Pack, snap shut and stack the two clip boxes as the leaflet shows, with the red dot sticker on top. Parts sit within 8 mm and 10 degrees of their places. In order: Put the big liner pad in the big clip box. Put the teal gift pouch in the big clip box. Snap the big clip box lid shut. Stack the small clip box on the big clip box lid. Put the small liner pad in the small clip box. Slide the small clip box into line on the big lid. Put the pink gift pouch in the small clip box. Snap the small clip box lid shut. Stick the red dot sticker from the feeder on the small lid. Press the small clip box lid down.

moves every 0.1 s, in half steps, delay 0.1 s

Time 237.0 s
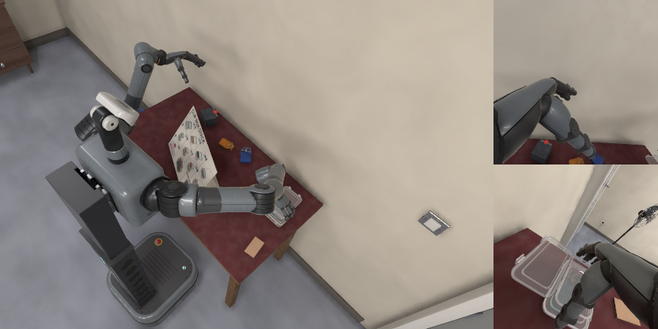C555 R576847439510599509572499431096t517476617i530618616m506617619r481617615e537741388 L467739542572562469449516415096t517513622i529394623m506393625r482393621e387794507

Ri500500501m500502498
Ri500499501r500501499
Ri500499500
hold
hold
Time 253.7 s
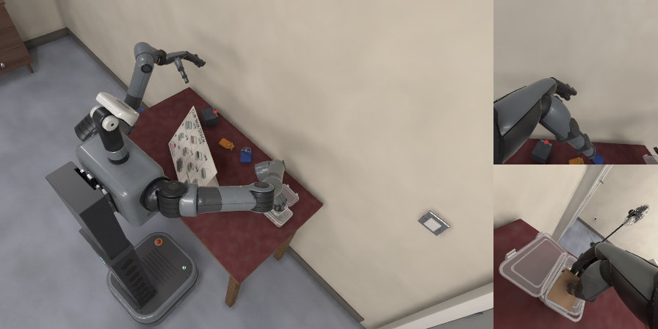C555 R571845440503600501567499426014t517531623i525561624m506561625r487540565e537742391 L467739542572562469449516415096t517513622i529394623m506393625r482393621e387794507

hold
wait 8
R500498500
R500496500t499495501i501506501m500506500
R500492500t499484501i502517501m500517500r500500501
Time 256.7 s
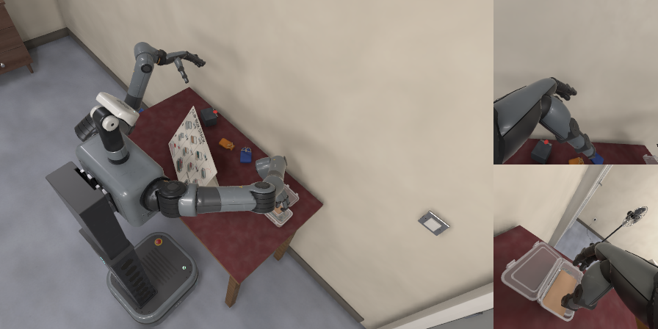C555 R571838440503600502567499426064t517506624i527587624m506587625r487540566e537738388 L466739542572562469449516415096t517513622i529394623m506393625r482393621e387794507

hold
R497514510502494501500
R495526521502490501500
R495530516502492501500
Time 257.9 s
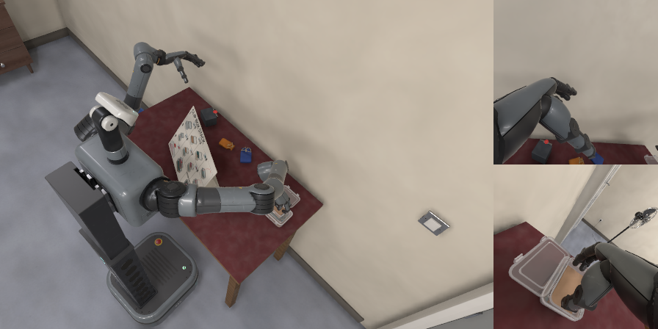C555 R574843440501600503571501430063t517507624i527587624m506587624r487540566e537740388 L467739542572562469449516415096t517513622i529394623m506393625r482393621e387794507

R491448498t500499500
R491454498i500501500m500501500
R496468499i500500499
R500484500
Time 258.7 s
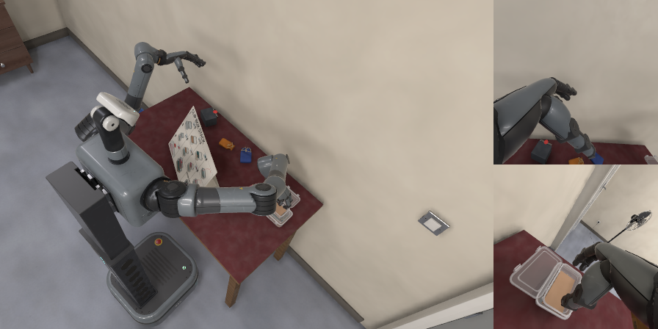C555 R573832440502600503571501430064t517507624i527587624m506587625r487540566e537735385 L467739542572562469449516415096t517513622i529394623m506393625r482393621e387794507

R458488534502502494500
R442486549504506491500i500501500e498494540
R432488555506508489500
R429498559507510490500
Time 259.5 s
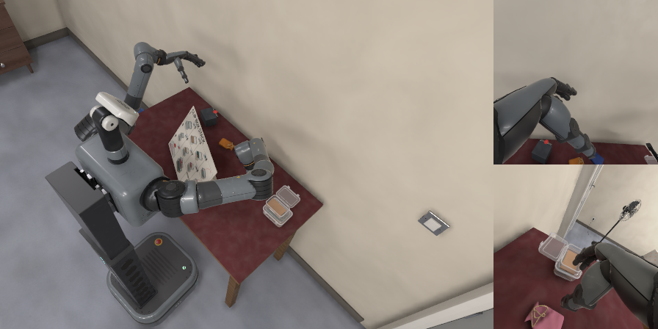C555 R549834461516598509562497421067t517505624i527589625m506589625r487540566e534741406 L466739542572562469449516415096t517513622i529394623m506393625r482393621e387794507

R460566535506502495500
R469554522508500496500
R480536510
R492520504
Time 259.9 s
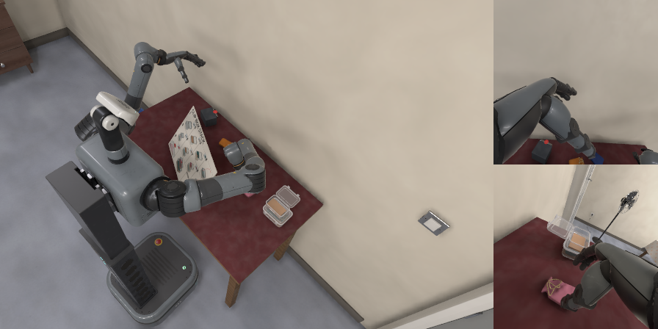C555 R541847468519597513560498420067t517505624i527588625m506589625r487540566e530750414 L466739543572562469449516415096t517513622i529394623m506393625r482393621e387794507

hold
hold
R500498500501500498500
hold
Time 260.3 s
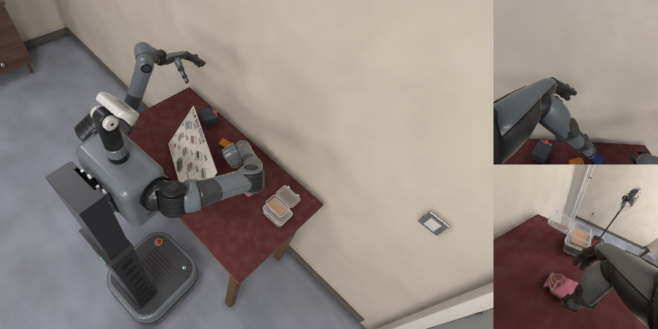C555 R540849468520597513560499420067t517505624i527589625m506589625r487540566e530750414 L467739542572562469449516415096t517513622i529394623m506393625r482393621e387794507

hold
R504518501
R509538504
R508548503
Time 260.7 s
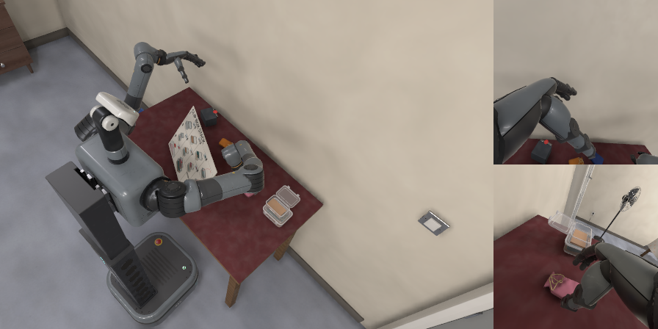C555 R541851468520597513560499420067t517505624i527589625m506589625r487540566e529753415 L466738542572562469449516415096t517513622i529394623m506393625r482393621e387794507

R503548502
R500542500500502500500
R500532500
R498516499
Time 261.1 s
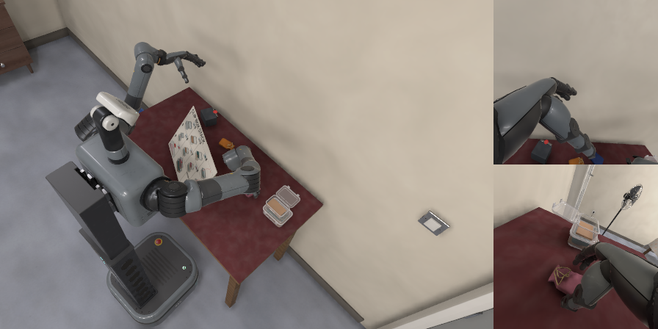C555 R542861469520597513559499419067t517505624i527589625m506589625r487540566e526759418 L467739542572562469449516415096t517513622i529394623m506393625r482393621e387794507

hold
hold
R500500500
Rt500502500i500497500m500497500
Rt500507500i499492500m500492500
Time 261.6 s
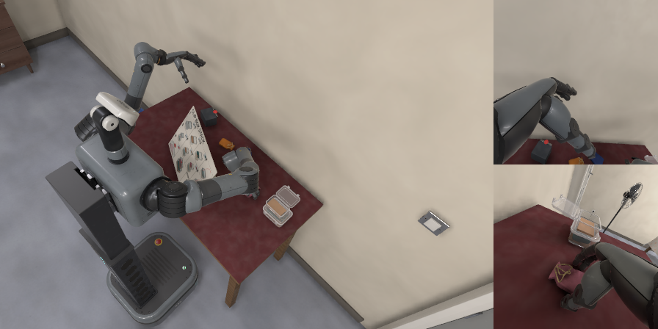C555 R542862469520597513559499419067t517505624i527588625m506589625r487540566e526759418 L466739542572562469449516415096t517513622i529394623m506393625r482393621e387794507

Rt500511500i499488500m500488500
Rt500511500i499488500m500488500
Rt500510500i499488500m500488500
Rt500509500i500495500m500494500
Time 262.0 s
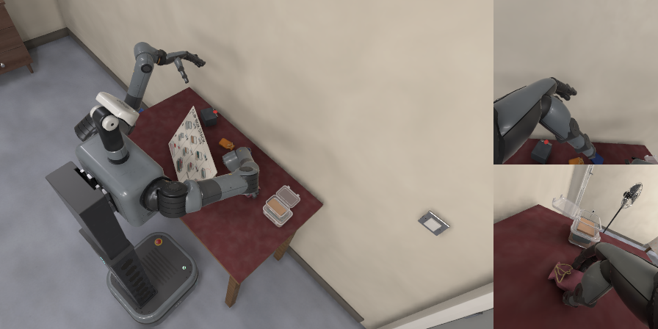C555 R542862468520597513559499419043t517516624i526575625m506576625r487540566e526759418 L466739542572562469449516415096t517513622i529394623m506393625r482393621e387794507

Rt500508500i499495500m500494500
Rt500501499m500497499
Rt500502499i500495499m500495499r500500498
R500502500t500503499i500495499m500495499r500500497
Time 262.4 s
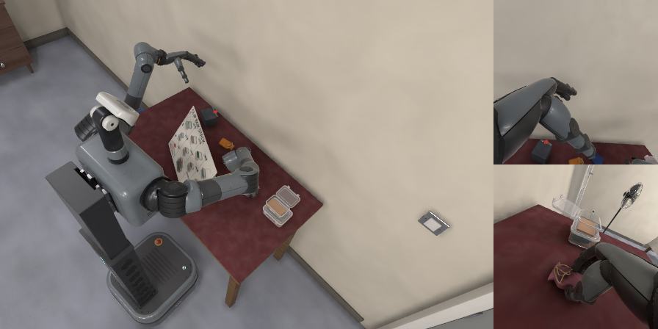C555 R542862469520597513559499419032t517521624i526570625m506570625r487540566e526759418 L466739542572562469449516415096t517513622i529394623m506393625r482393621e387794507

Rr500500497
Rr500500497
Ri500498500
hold
R500502500t500503500i500498500m500498500r500501499
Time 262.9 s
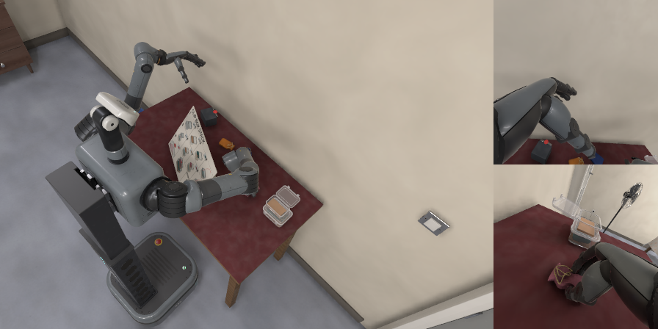C555 R542862469520597513559499419025t517523623i525565624m506566624r487541562e526760418 L466739542572562469449516415096t517513622i529394623m506393625r482393621e387794507

hold
Ri500498500
Rm500498500
Rr500500501
hold
Rt500501500r500499502
Rr500499502
hold
Rr500500502
hold
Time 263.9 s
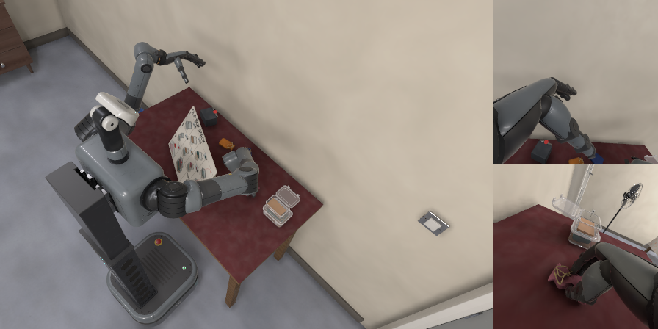C555 R542862468520597513559498419024t517524624i525564625m506565624r487540565e526760418 L466739542572562469449516415096t517513622i529394623m506393625r482393621e387794507

R500498503t500501500
R502476501
R503450500502502501500
R510432493502512501500
R516424485502524501500
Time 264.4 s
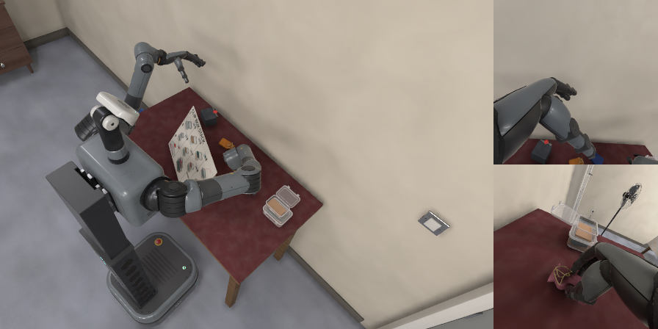C555 R543853468520597513556500417024t517523624i525564625m506565624r487541565e529754415 L466739542572562469449516415096t517513622i529394623m506393625r482393621e387794507

R529414471500542503500r500500501
R538410461499558504500
R543422455500564503500
R544436453500568503500
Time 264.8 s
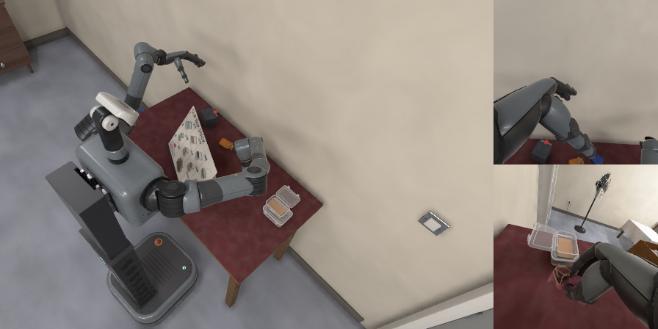C555 R550835460522597506521501402024t517523624i525564625m506565624r487541566e533746408 L466739542572562469449516415096t517513622i529394623m506393625r482393621e387794507

R547454453499568504500
R549468454499566504500
R553482452498566503500
R553494452496566502500
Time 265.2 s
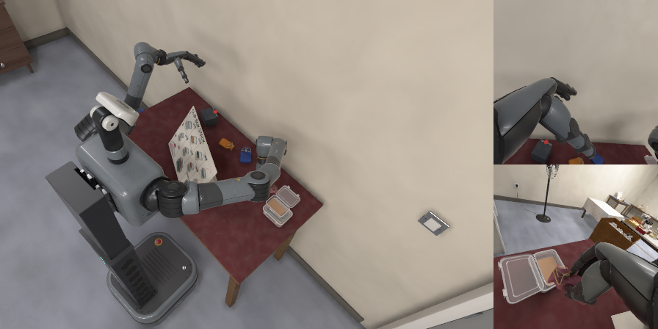C555 R561827450520598494470500405024t517523624i525564625m506565624r487541566e535746403 L466739542572562469449516415096t517513622i529394623m506393625r482393621e387794507

R553506452497564500500
R550516455497558498500
R539518464495544496500
R524514478497530498500
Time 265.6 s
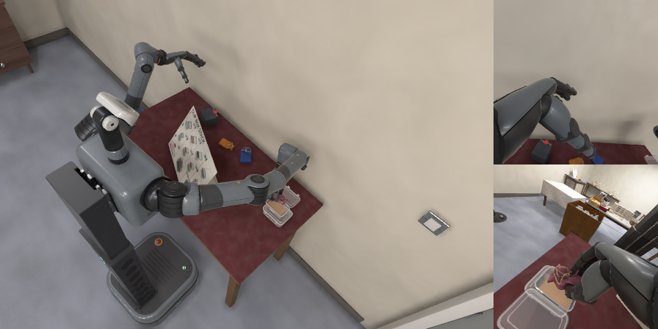C555 R571830440515597484433498426024t517523624i525564625m506565624r487541566e534752404 L467739542572562469449516415096t517513622i529394623m506393625r482393621e387794507

R510508490500514497500
R502502497500504497500
hold
hold
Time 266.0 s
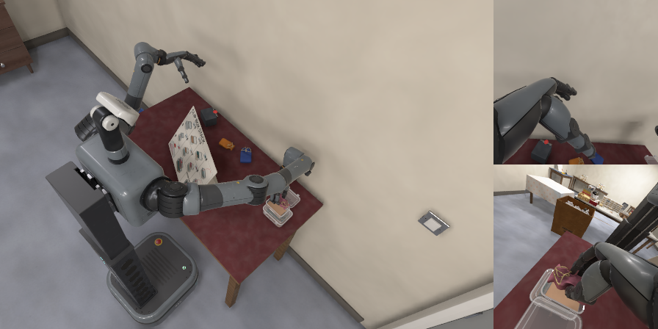C555 R572831439515597482428499431024t517523624i525564625m506565624r487541566e533754404 L466739542572562469449516415096t517513622i529394623m506393625r482393621e387794507

R501516498
R503532500
R500540500
R500538500500502500500
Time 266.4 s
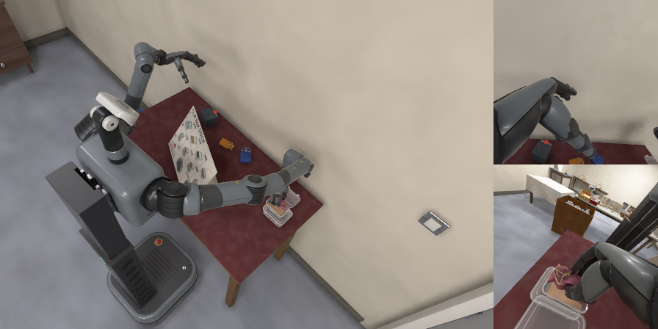C555 R573837439515597482428498430024t517523624i525564625m506565624r487541566e532757407 L467739542572562469449516415096t517513622i529394623m506393625r482393621e387794507

R500534500
R498528499
R498516499
hold
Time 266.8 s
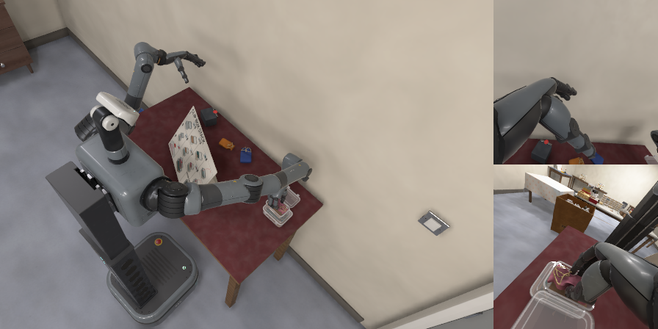C555 R572843438515597482428498431024t517523624i525564625m506565624r487541566e529761410 L467739542572562469449516415096t517513622i529394623m506393625r482393621e387794507

hold
hold
R502496501
R502494501t500500499i500502500m500502500
R500492500t500497500i501508500m500507500
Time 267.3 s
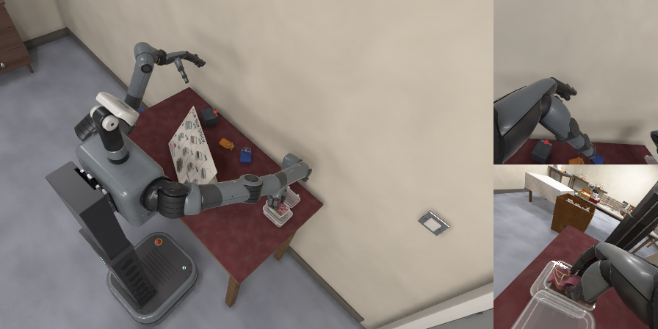C555 R573842438515597482428498431024t517523624i525564625m506565624r487541566e529761410 L467739542572562469449516415096t517513622i529394623m506393625r482393621e387794507

R500492500t500494500i501511500m500511500r500500501
R500494500i501509500m500509500
R500496500
Ri500502500
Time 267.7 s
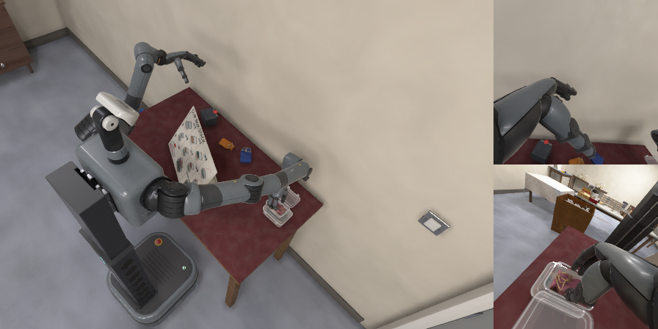C555 R573841438515597482428498431041t517518624i526575625m506576625r487541567e530760409 L466739542572562469449516415096t517513622i529394623m506393625r482393621e387794507

R500494500
R498472499
R498450499
R500444497
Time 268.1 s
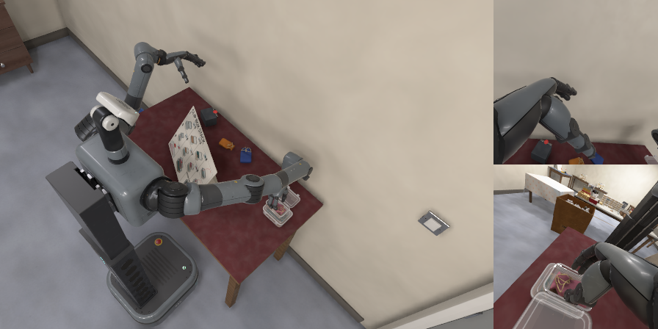C555 R573837439516597482428499431042t517517624i526576625m506577625r487541567e532756406 L467739542572562469449516415096t517513622i529394623m506393625r482393621e387794507

R500454497
R500472500
hold
hold
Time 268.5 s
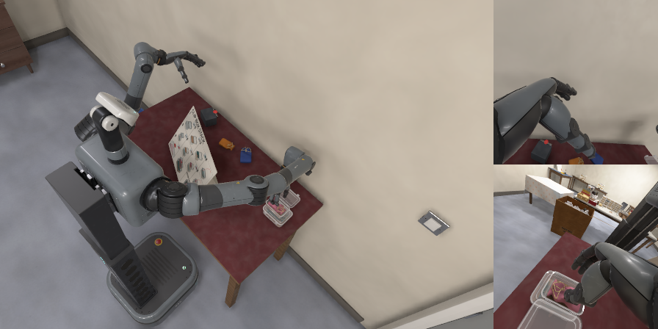C555 R573829438515597482428499431042t517517624i526576625m506577625r487541567e534752404 L466739542572562469449516415096t517513622i529394623m506393625r482393621e387794507

hold
hold
hold
hold
hold
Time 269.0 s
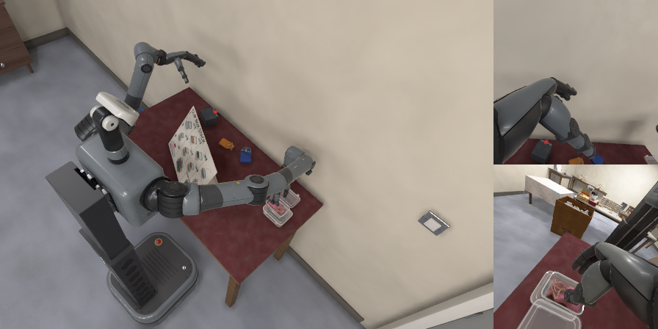C555 R573829438515597482428498431042t517517624i526576625m506577625r487541567e534753404 L467739542572562469449516415096t517513622i529394623m506393625r482393621e387794507

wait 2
Ri500501500
Rt500496501i500505501m500495498
Rt500487501i501515502m500482487
Rt500477500i502520501m500471469
Rt500477498i502522498m500477461
Rt500483497m500488470
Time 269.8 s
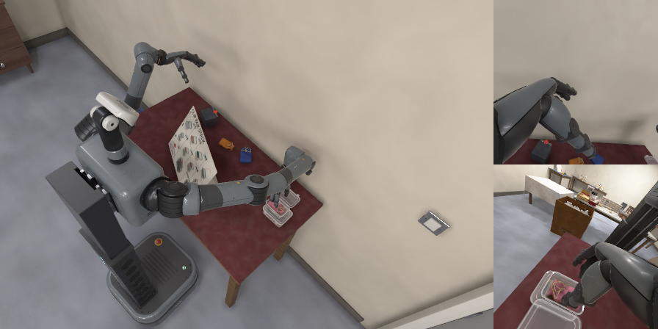C555 R573829438515597482428498431057t516499625i528595626m506551601r487541567e534753404 L467739542572562469449516415096t517513622i529394623m506393625r482393621e387794507

Rm500496485
Rm500498493
Rm500499495
R500500500500496500500t500503501i499493501
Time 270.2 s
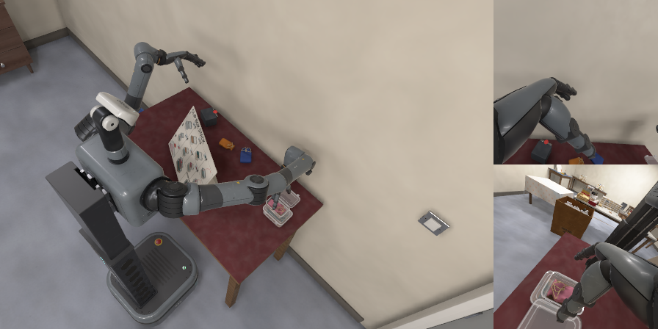C555 R573829438515597482428498431070t516487622i529605624m506544577r487541567e534753404 L466739542572562469449516415096t517513622i529394623m506393625r482393621e387794507

R500500503500482500500t501508502i499487501
R498498506500466503500t500511502i498486501
R497496510497452508500t500511501i499488500
R498496513494442511500t500511500i499489500
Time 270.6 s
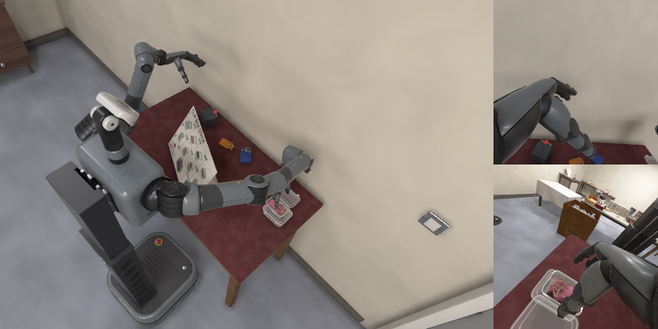C555 R573829439517597485441497419053t517497624i528590625m506544575r487541567e534750404 L467739542572562469449516415096t517513622i529394623m506393625r482393621e387794507

R500498517491438516500t500509500i499490500
R501498518489438519500t500509500i500496500
R500498520486440522500t500499500
R500498520485442524500t500501500i500496500m500500498r500500498
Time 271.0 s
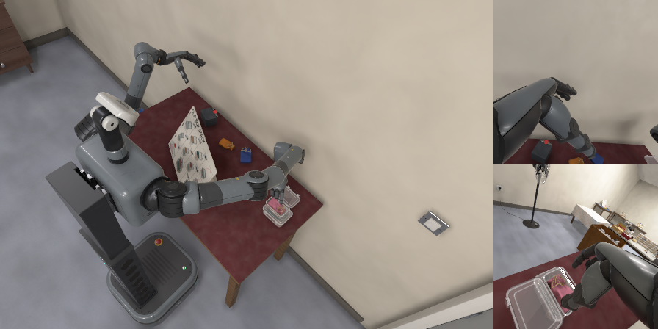C555 R573828443511598484485486402037t517508624i527580625m506544575r487541567e533748408 L466739542572562469449516415096t517513622i529394623m506393625r482393621e387794507

R499498522483442527500t500499500i500498500m500501500r500499500
R501496523480444527500t500506500i500499500m500500501
R499496524479446529500t500500499i500498500m500500501r500500501
R498498526477446531500t500501500i500496500m500500498r500501498
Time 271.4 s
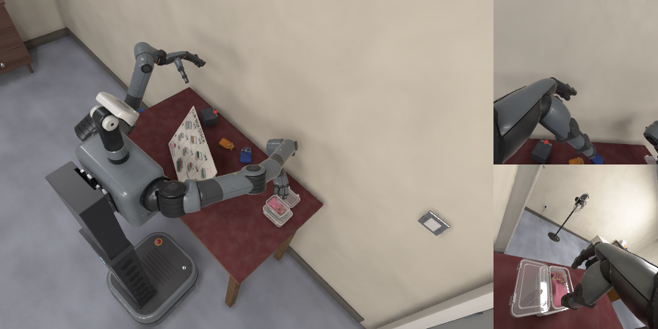C555 R572827448500596473531474408035t517510624i526578625m506544575r487540567e530747414 L467739542572562469449516415096t517513622i529394623m506393625r482393621e387794507

R498500526475448531500t500501500i500501500m500500499r500501500
R497498528475448531500t500502500i500501500
R495498526475450531500t500504500i500503500m500500501
R495500526472450531500m500500501
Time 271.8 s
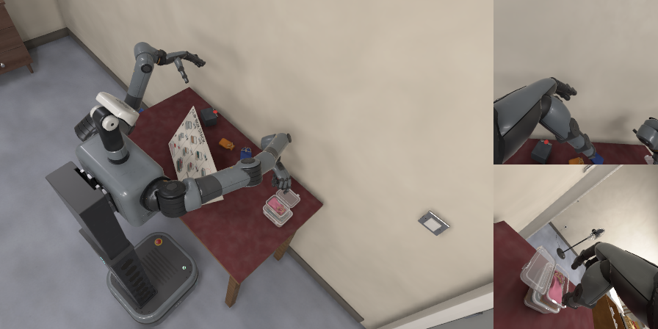C555 R572827453492588453569472434033t517511624i526578625m506544574r487541566e526747422 L467739542572562469449516415096t517513622i529394623m506393625r482393621e387794507

R495500526470450530500
R495500526469452532500
R495502526469452532500
R494502525469452532500
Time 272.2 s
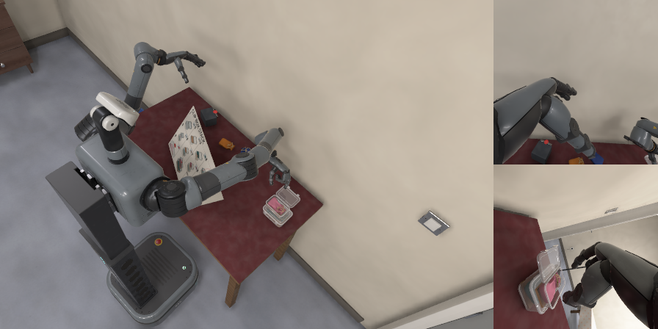C555 R571826458493573432593481470031t517513624i526579625m506544575r487541567e522749428 L466739542572562469449516415096t517513622i529394623m506393625r482393621e387794507

R495502524466452532500
R496504522466454532500
R496506519467454531500
R497508518469454532500
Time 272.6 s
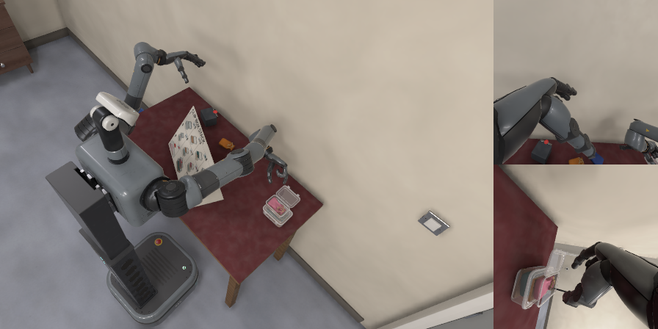C555 R570826462505552415600502507031t517513624i526579625m506544575r487541567e519749431 L466739542572562469449516415096t517513622i529394623m506393625r482393621e387794507

R498510516468452533500
R501512513470452535500
R503512510472454534500
R502512507476460532500
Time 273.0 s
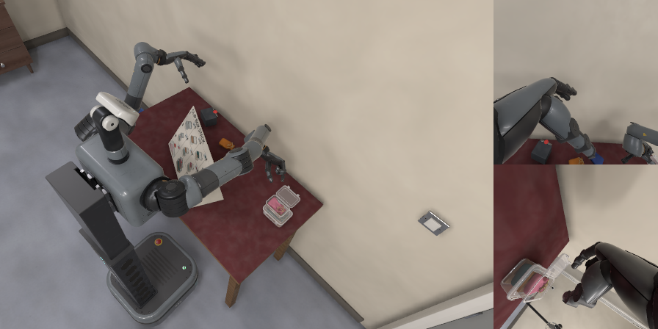C555 R571828465526535410587532538031t517513624i526579625m506544575r487541567e520748431 L466739542572562469449516415096t517513622i529394623m506393625r482393621e387794507

R505510504482470524500
R503506502490480517500
R502502501497490508500
R500500500
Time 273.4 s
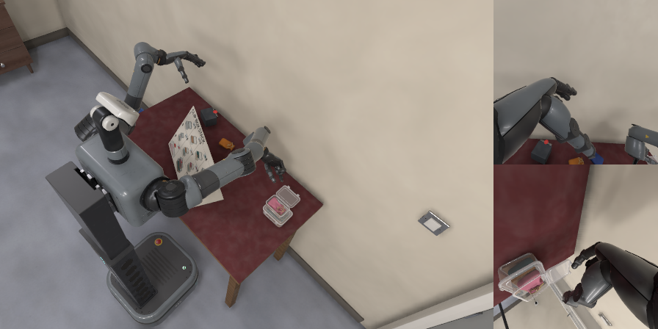C555 R572830466539530413571550549031t517513624i526579625m506544575r487541567e521746429 L467739542572562469449516415096t517513622i529394623m506393625r482393621e387794507

R500500500500500500500
hold
hold
R498524499
R497550500
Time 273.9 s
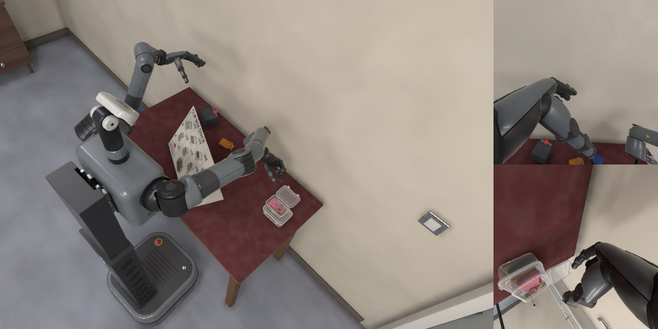C555 R572830467539530413571550549031t517513624i526579625m506544575r487541567e521748429 L466739542572562469449516415096t517513622i529394623m506393625r482393621e387794507

R498562499
R502558494
R513536482
R526510472
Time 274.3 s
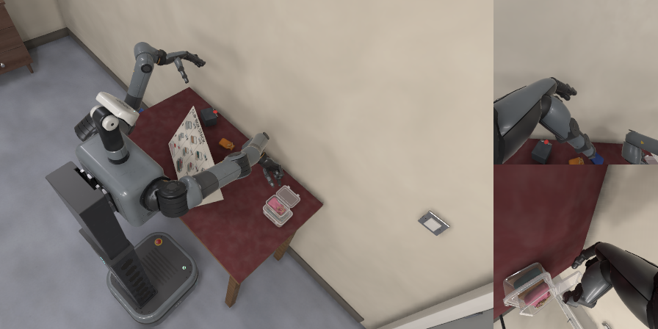C555 R572843466539530413571550549031t517513624i526579625m506544575r487541567e517757431 L467739543572562469449516415096t517513622i529394623m506393625r482393621e387794507

R523482475
R509460484
R500450490500502500500
R494450491500502500500
